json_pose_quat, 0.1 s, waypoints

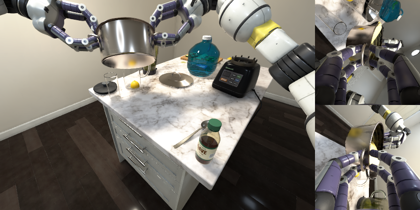R 841 -114 327, -18 88 -43, 50 46 73, 17, tips 28 -23 235, 29 19 234, -29 18 233, -29 -23 235. L 836 148 326, -15 -90 -40, 52 -42 75, 15, tips 30 18 232, 29 -23 233, -29 -25 233, -29 18 231. Camera 165 -14 417, 80 -13 -58, -16 -99 0
{"right": {"position": [0.841, -0.114, 0.327], "rotation": [0.214, -0.179, -0.828, -0.487], "gripper": 0.017, "thumb": [0.028, -0.023, 0.235], "index": [0.029, 0.019, 0.234], "middle": [-0.029, 0.018, 0.233], "ring": [-0.029, -0.023, 0.235]}, "left": {"position": [0.836, 0.148, 0.326], "rotation": [0.506, 0.816, 0.190, -0.207], "gripper": 0.015, "thumb": [0.030, 0.018, 0.232], "index": [0.029, -0.023, 0.233], "middle": [-0.029, -0.025, 0.233], "ring": [-0.029, 0.018, 0.231]}}

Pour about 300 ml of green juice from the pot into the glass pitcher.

{"right": {"position": [0.841, -0.115, 0.331], "rotation": [0.232, -0.185, -0.824, -0.482], "gripper": 0.002, "thumb": [0.029, 0.000, 0.225], "index": [0.029, -0.010, 0.220], "middle": [-0.029, -0.009, 0.221], "ring": [-0.029, 0.010, 0.220]}, "left": {"position": [0.836, 0.149, 0.329], "rotation": [0.499, 0.815, 0.197, -0.217], "gripper": 0.001, "thumb": [0.030, 0.005, 0.227], "index": [0.029, 0.004, 0.220], "middle": [-0.029, 0.005, 0.219], "ring": [-0.029, 0.002, 0.225]}}
